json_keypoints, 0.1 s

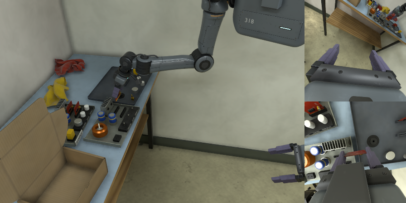R 320 -620 94, 14 -36 -92, -92 -38 0, 64. L 380 208 155, 29 -80 -52, -83 -48 29, 94. Base. Camera 1125 301 921, -61 -52 -60, -63 78 -4
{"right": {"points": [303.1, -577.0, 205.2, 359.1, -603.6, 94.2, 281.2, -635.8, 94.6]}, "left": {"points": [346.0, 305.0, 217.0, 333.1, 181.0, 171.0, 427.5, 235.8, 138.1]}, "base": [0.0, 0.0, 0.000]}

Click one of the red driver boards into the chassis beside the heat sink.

{"right": {"points": [342.9, -553.7, 200.5, 394.5, -581.9, 89.5, 326.1, -610.7, 89.9]}, "left": {"points": [346.3, 304.8, 216.9, 333.4, 180.8, 170.9, 427.7, 235.6, 137.9]}}
